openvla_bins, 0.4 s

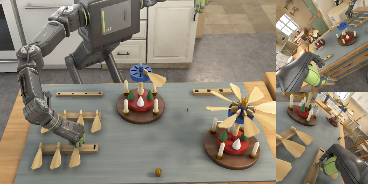R -229 189 1230, 0 73 69, 100 -1 2, 0, tips 15 39 123, 16 54 125, 7 43 69, -10 40 62, -20 39 55. L 264 -374 1482, -1 75 66, -7 -66 75, 32, tips 15 -23 124, 24 -71 125, 6 -70 126, -10 -40 66, -21 -39 60. Base. Camera 1008, 0 -75 -66

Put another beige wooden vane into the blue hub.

152 72 109 126 134 132 0 128 127 129 128 128 128 128 128 125 128 128 126 128 128 126 128 128 128 128 128 128 86 128 128 128 128 128 128 128 128 128 128 128 128 128 128 128 128 128 128
